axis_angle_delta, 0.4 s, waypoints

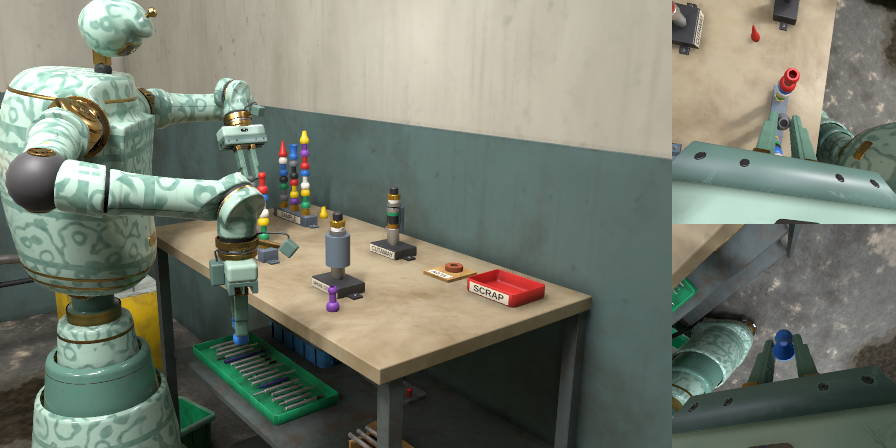R 409 -488 902, -1 0 -100, 25 -97 -1, 25. L 378 87 1049, 22 -39 -89, -87 -50 1, 18. Base. Camera 540 -1540 1347, 3 97 -25, 100 -3 -1

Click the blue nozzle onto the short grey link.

right position: 0.0 0.0 0.0; gripper: 0.0
left position: 0.0 0.0 -0.3; rotation: 0.73 0.68 -0.02 0.5; gripper: 4.4
